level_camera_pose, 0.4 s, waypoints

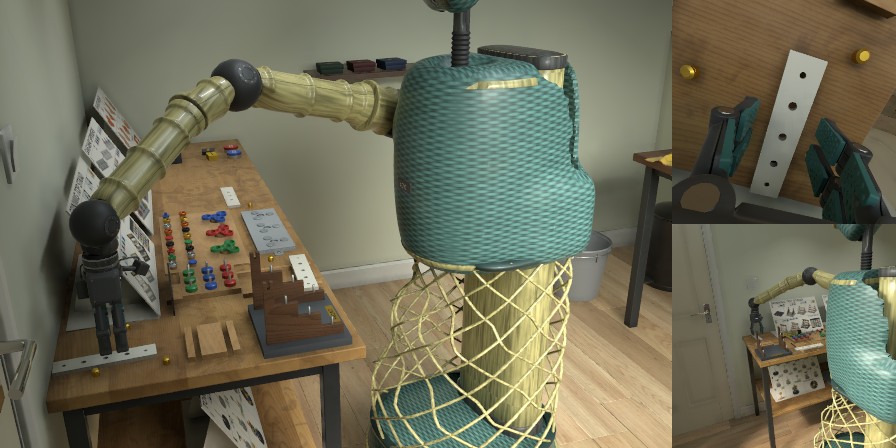R -444 662 1153, 0 100 -1, 32 -1 -95, 60. Base. Camera 711, -1 36 93, 100 3 0
R389666538500600499532499405060 B500500500

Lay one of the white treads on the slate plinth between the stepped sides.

R389673537
